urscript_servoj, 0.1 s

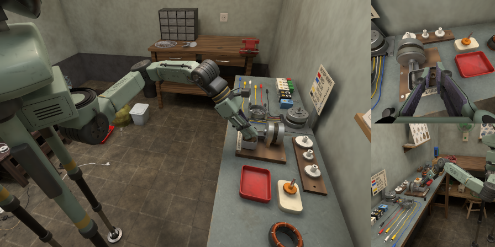R joints -38 94 72 119 -85 -63 155, 688 -293 90, 34 -60 -72, -87 -49 0, 12. Torso joints 570. Base. Camera 243 -603 524, 41 67 -62, 84 -55 -4
servoj([-0.6699, 1.6346, 1.2516, 2.0851, -1.4816, -1.1064, 2.7098])
rq_move(229)
set_torso([0.570])
set_base([0.000, 0.000, 0.0000])

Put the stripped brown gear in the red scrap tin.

servoj([-0.6523, 1.6716, 1.2022, 2.0562, -1.5307, -1.1379, 2.7121])
rq_move(255)
